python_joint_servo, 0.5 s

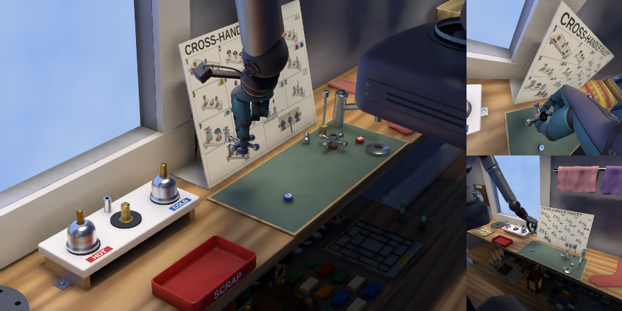R joints -41 71 -29 113 23 -17 46, 488 25 137, 0 0 -100, 83 -56 0, 8, tips 15 30 124, 16 61 125, 7 45 63, -10 43 56, -22 42 50. Torso joints 870. Base. Camera -370 872 734, 64 -61 -47, -69 -73 1
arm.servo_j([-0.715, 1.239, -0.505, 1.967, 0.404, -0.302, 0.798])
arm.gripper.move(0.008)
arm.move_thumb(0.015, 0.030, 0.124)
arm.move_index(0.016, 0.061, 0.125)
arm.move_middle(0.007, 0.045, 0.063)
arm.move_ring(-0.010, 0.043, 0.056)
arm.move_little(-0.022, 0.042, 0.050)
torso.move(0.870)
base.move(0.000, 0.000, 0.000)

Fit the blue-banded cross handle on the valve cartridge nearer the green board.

arm.servo_j([-1.130, 1.307, -0.762, 1.769, 0.651, 0.144, 0.883])
arm.gripper.move(0.000)
arm.move_thumb(0.017, 0.047, 0.119)
arm.move_index(0.018, 0.044, 0.119)
